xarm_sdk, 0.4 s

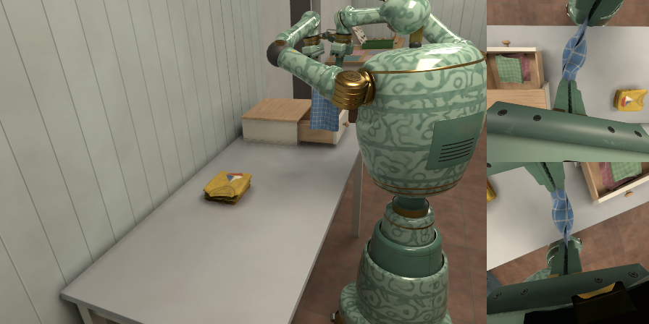R 407 74 1204, 11 8 -99, 59 -81 0, 3. L 490 131 1191, -10 -8 -99, -57 82 0, 2. Base. Camera -940 879 1558, 87 -23 -43, -30 -95 -9
right.set_servo_cartesian([407.5, 73.8, 1203.5, 179.9, -7.9, 36.1])
right.set_gripper_position(21)
left.set_servo_cartesian([490.5, 130.7, 1191.2, -179.8, -7.4, -145.5])
left.set_gripper_position(17)
base.move(0.0, 0.0, 0.0)

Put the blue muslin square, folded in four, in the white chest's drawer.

right.set_servo_cartesian([407.2, 73.6, 1203.8, 179.9, -8.0, 36.2])
right.set_gripper_position(0)
left.set_servo_cartesian([490.3, 130.6, 1191.3, -179.8, -7.4, -145.5])
left.set_gripper_position(0)
base.move(41.4, -32.6, 1.7)
